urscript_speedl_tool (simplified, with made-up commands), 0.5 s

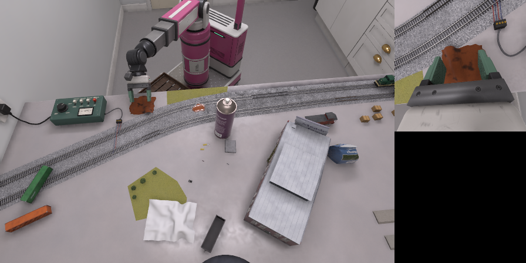R -277 782 637, 3 65 -76, -100 -1 -5, 68. Camera 832, -2 86 51, 100 2 0

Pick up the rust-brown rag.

speedl(in_tool([-0.005, -0.002, 0.005, 0.00, 0.00, 0.00]), a=5)
rq_move(71)
